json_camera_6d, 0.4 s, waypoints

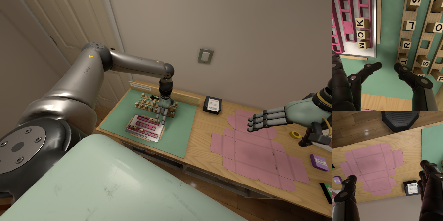R 367 74 368, 0 61 80, -88 -37 28, 126, tips 0 -75 145, 23 74 147, 0 74 147, -23 74 147. L -9 12 772, -3 66 75, 34 -70 63, 24, tips 0 22 145, 23 -98 133, 0 -20 147, -23 -99 132. Base. Head 28 53. Camera 714, 0 -60 -80
{"right": {"position": [0.367, 0.074, 0.368], "rotation": [-0.469, 0.703, -0.535, -0.883, -0.372, 0.285], "gripper": 0.126, "thumb": [0.000, -0.075, 0.145], "index": [0.023, 0.074, 0.147], "middle": [0.000, 0.074, 0.147], "ring": [-0.023, 0.074, 0.147]}, "left": {"position": [-0.009, 0.012, 0.772], "rotation": [-0.941, -0.274, 0.199, 0.337, -0.701, 0.629], "gripper": 0.024, "thumb": [0.000, 0.022, 0.145], "index": [0.023, -0.098, 0.133], "middle": [0.000, -0.020, 0.147], "ring": [-0.023, -0.099, 0.132]}, "base": [0.000, 0.000, 0.000], "head": [0.488, 0.918]}

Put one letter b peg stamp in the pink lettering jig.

{"right": {"position": [0.368, 0.075, 0.368], "rotation": [-0.469, 0.702, -0.536, -0.883, -0.374, 0.284], "gripper": 0.126, "thumb": [0.000, -0.075, 0.145], "index": [0.023, 0.074, 0.147], "middle": [0.000, 0.074, 0.147], "ring": [-0.023, 0.074, 0.147]}, "left": {"position": [0.055, -0.034, 0.815], "rotation": [-0.941, -0.274, 0.198, 0.336, -0.699, 0.631], "gripper": 0.024, "thumb": [0.000, 0.021, 0.145], "index": [0.023, -0.102, 0.129], "middle": [0.000, -0.020, 0.147], "ring": [-0.023, -0.103, 0.129]}, "base": [0.000, 0.000, 0.000], "head": [0.487, 0.919]}
